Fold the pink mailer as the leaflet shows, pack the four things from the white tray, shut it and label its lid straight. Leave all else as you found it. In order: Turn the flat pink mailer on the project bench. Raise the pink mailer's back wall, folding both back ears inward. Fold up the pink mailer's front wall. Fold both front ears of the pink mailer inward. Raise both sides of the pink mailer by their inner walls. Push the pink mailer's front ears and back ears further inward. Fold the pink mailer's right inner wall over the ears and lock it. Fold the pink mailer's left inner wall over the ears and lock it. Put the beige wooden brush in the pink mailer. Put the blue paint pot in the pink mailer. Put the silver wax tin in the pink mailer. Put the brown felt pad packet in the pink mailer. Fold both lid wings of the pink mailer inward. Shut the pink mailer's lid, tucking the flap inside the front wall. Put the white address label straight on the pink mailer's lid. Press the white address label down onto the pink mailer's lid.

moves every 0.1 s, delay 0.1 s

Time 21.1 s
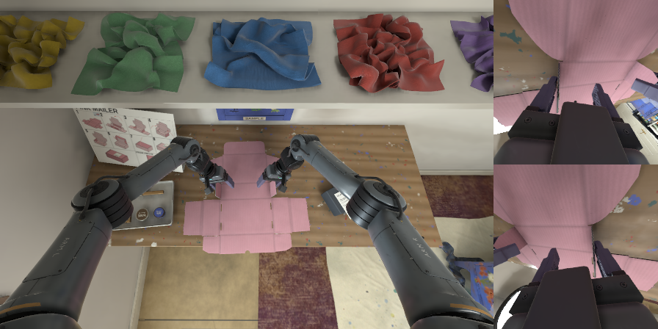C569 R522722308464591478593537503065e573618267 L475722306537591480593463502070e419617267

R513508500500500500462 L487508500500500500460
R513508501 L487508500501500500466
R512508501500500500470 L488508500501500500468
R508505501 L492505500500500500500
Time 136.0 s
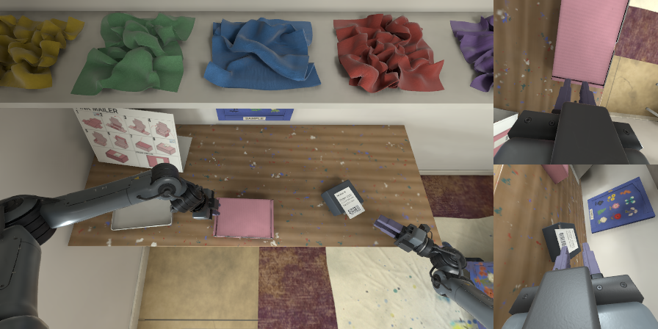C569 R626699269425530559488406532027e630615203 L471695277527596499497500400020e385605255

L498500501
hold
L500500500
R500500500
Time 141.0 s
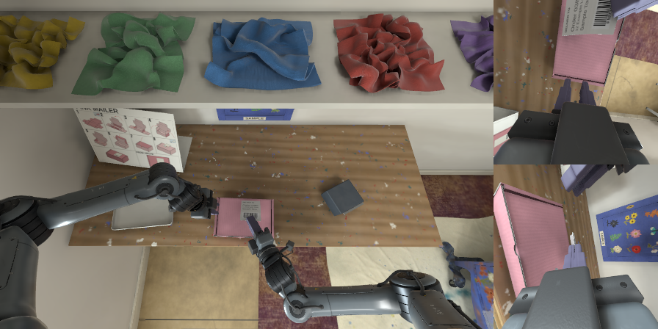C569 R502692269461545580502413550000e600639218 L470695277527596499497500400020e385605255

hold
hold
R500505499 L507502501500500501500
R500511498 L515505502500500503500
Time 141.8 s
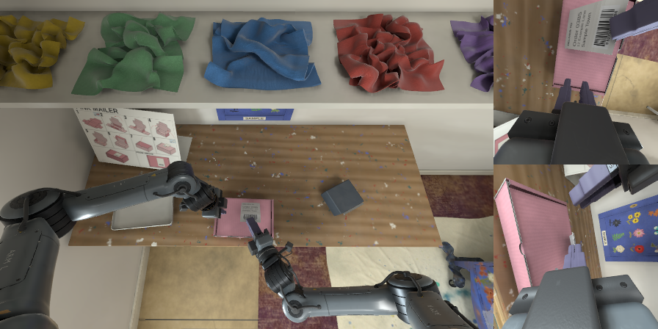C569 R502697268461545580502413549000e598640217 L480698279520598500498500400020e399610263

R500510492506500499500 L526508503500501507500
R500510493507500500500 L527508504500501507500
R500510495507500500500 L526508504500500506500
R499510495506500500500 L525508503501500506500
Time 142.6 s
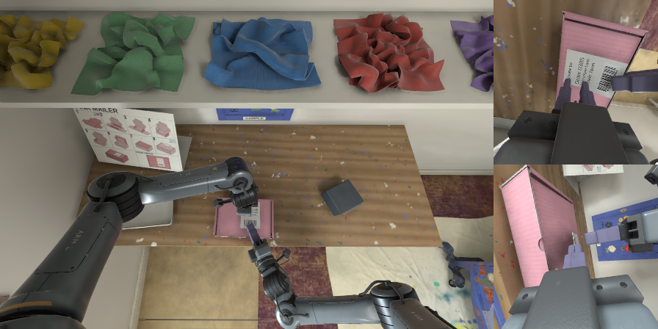C569 R502706263461529588501405532000e588646210 L501704281502600500496500400020e431613272

R500506498e492503491 L506512501500500502500e514497503
L502519501e509501500
L500519500
L499515500
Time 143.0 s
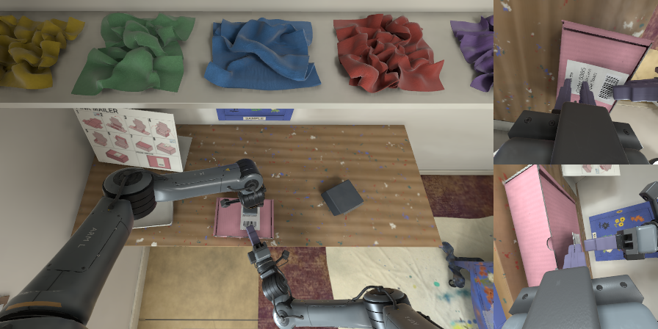C569 R502709263461525589501404528000e586646208 L503710282500600500496500400020e436613273

L499511500
L500507500
L500506500
hold
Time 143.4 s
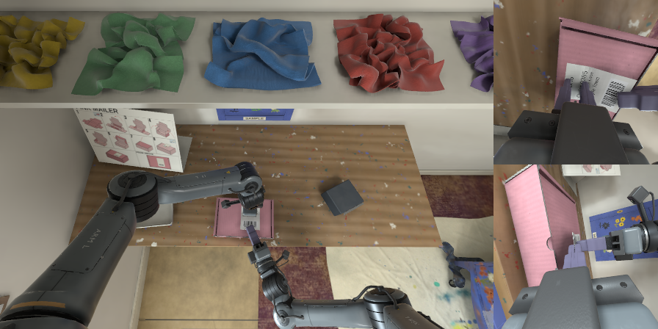C569 R502709263461525589501404528000e586646208 L503714282500600499496499400020e437614272

hold
R500500499500500500512
hold
hold
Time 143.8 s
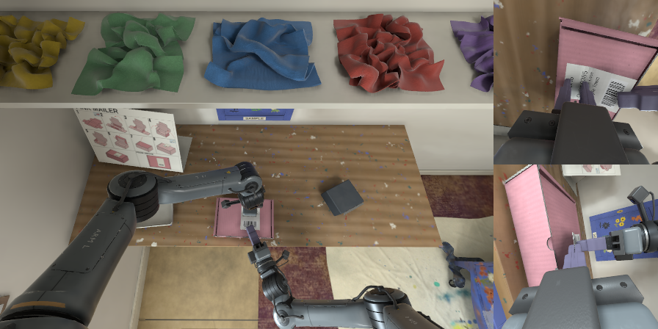C569 R502709263461526589501404528000e586646208 L503714282500600499496499400020e437614272

hold
hold
hold
R501498491
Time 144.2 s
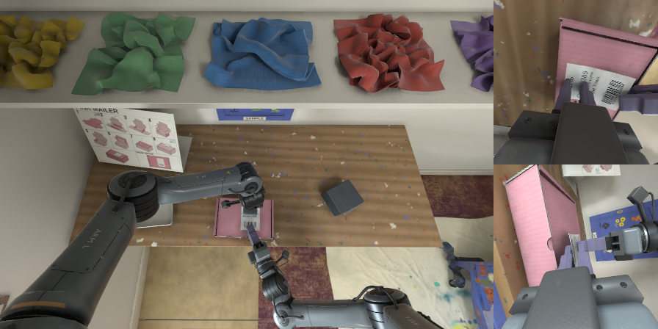C569 R502709262461525589501404528012e586646208 L503714282500600500496500400020e437614272

R501495476e503500476
R510491470500500500538e514495465
R527488477e529488467
R540486488e538483478 L500501499
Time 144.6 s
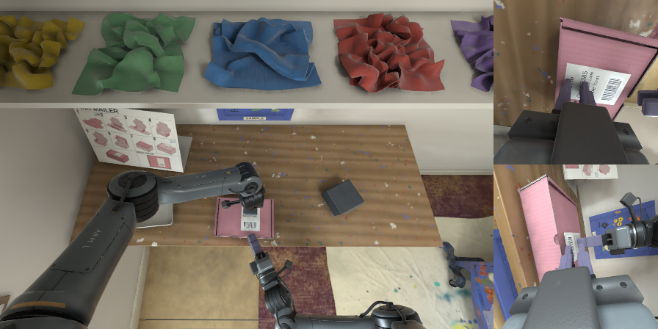C569 R507705252462526589501404528012e593644196 L503714282500600500496500400020e437614272

R544485492 L500495499
R544485494 L500492495
R544485495 L500495490
R539487495 L500502488
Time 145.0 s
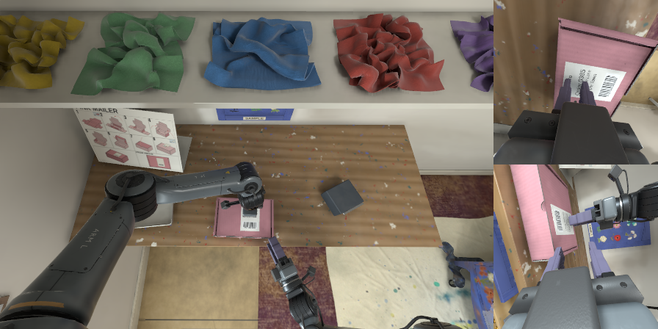C569 R527698250461526589501404528050e610634193 L503712280500600500496500400020e435614272

R532490495 L500509493
R521494497 L499510499
R509497500
L500500500
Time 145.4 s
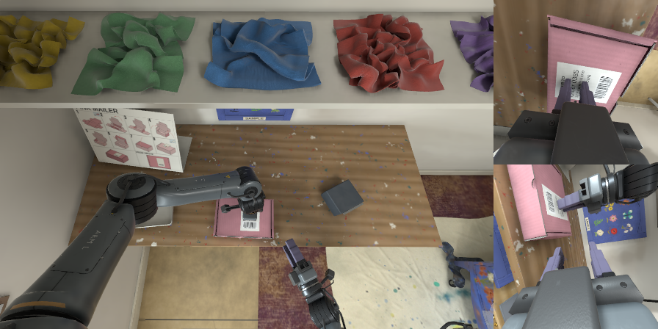C569 R537695248461526589501404528050e617628193 L503714278500600500496500400020e436615271

L500493500
R500500500 L499489489
L499491469
L499502465
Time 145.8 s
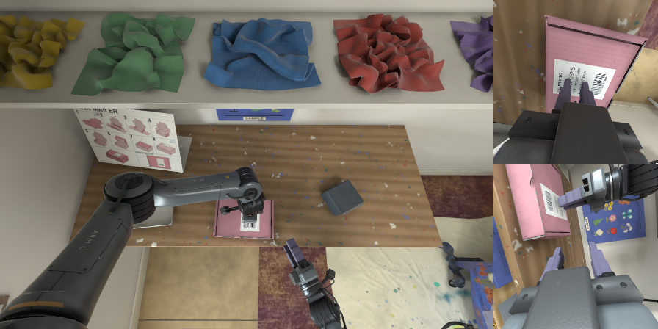C569 R536695248461525589501404528050e617628193 L503710272500600500496500400020e434616270

L499514482
L499514498
L500507500
L500500500
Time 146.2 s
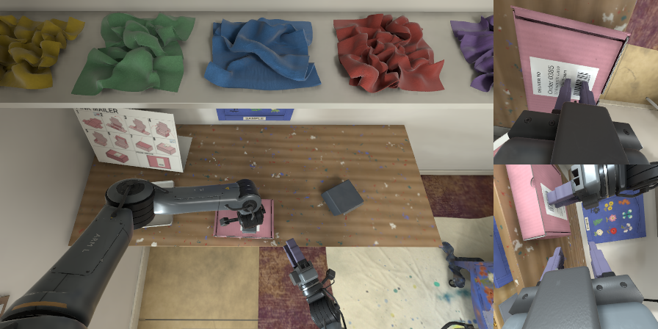C569 R536695248461525589501404528050e617629193 L502714267500600500496500400020e434619268

L500494500
L500492496
L500495490
L500502488e499501499
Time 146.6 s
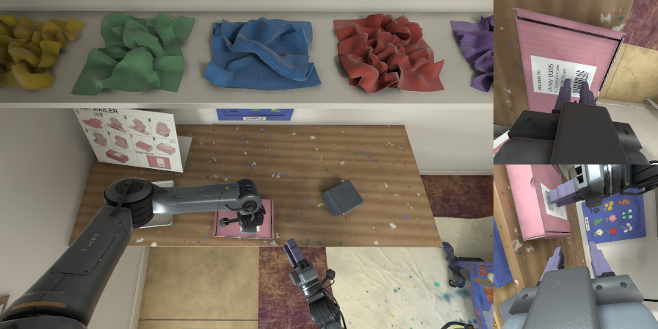C569 R536695248461525589501404528050e617628193 L502712265500600500496500400020e433618269

L500509493e500502499
L500510499
hold
hold
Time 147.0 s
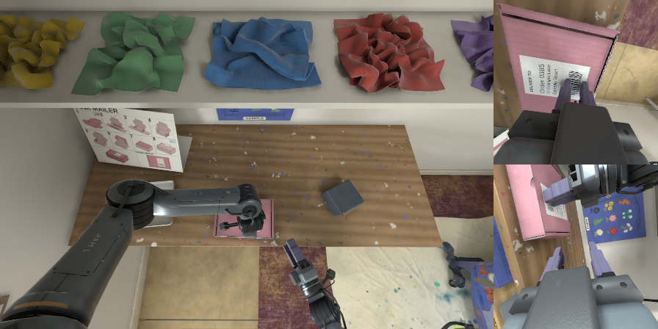C569 R536695248461525589501404528050e617628193 L502714263500600500496500400020e433619268

hold
R500497500500500500530 L499483500500500499540
R500494500 L494464500500500499540e493475518
R500492500 L477460500500500500540e484456527
R500491501 L458467498499500501540e469455522
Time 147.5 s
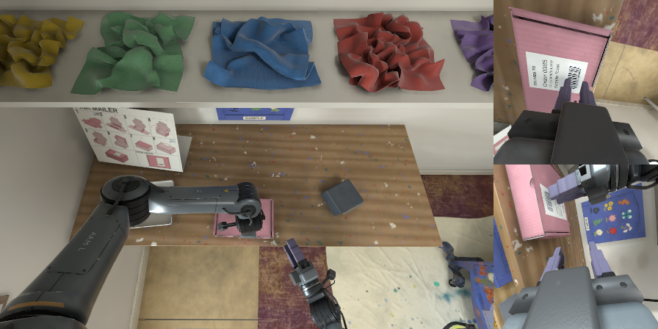C569 R536693248461525589501404528050e618627193 L500704263501600501496501400020e429609275

R499491500 L448474496499500501540e455467509
R500491500 L446477495499500500540e447476498
R500491499 L445478495499500500536e444478490
R499492500 L444479496e444478484
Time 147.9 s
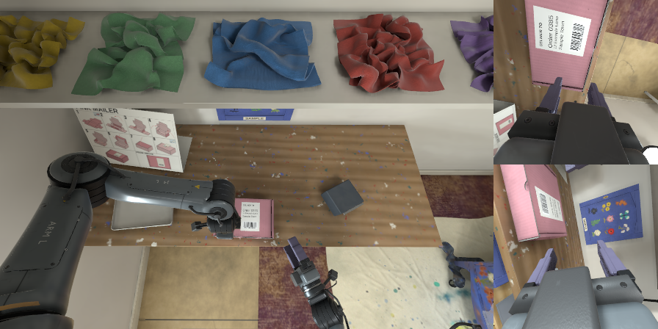C569 R537689248461526589501404528080e620626193 L478692262501600500496500400060e407596275

R500493500 L445479496e444476479
R501493500 L447479496
R500494500 L456482496
R500496500 L466487497
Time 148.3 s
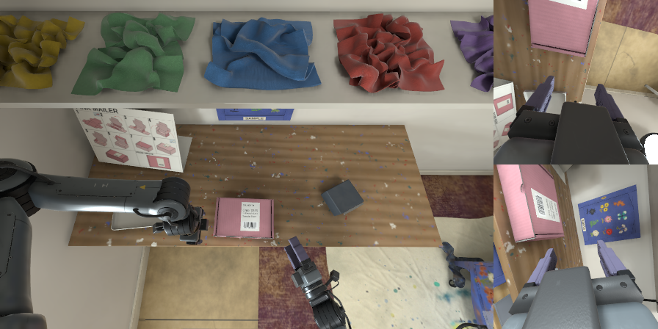C569 R537687248461526589501404528080e621625193 L456684260500600500496500400080e388588267

L481493499
R500499500
hold
hold
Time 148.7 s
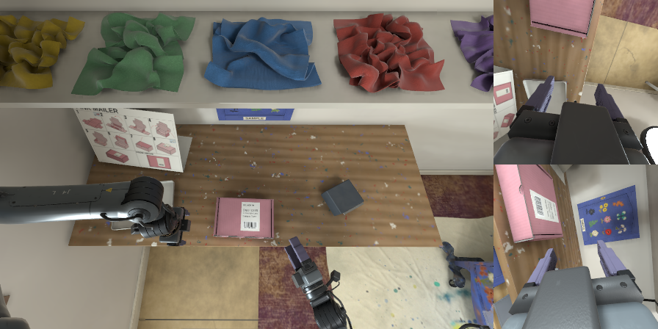C569 R536685248461525589501404528080e622624193 L447680259500600500496500400080e378584260

hold
hold
hold
hold
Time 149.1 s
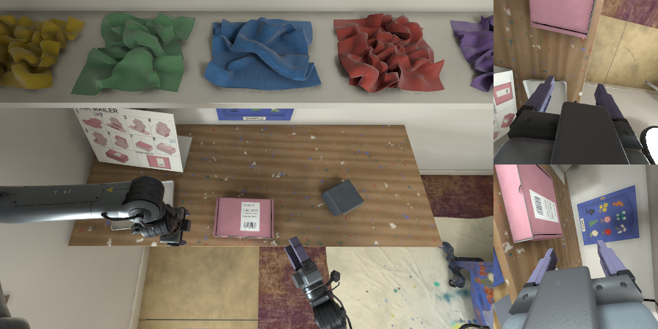C569 R536685248461525589501404528080e622624193 L447680259500600499496499400080e379584260

hold
hold
hold
hold
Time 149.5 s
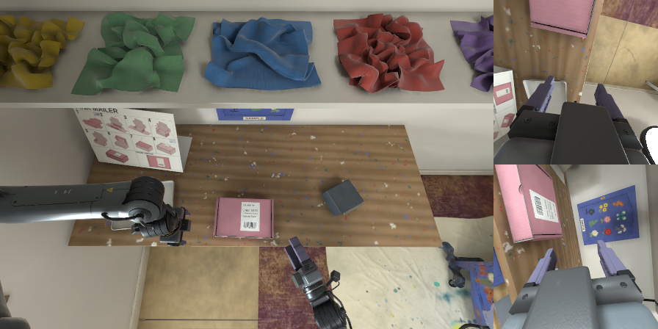C569 R536685248461525589501404528080e622624193 L447680259500600499496499400080e379584260

done
